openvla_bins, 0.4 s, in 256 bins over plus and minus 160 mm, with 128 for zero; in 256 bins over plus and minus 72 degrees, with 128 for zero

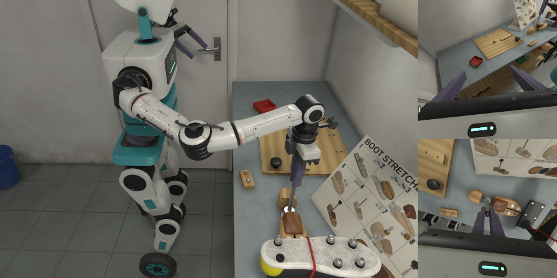R 270 129 910, 4 80 60, 14 59 -79, 13. L -54 -441 1451, 74 67 5, -47 56 -68, 128. Base. Camera 843, -4 -80 -60

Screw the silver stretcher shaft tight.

128 128 128 131 192 176 0 128 128 128 128 128 128 255 128 128 128
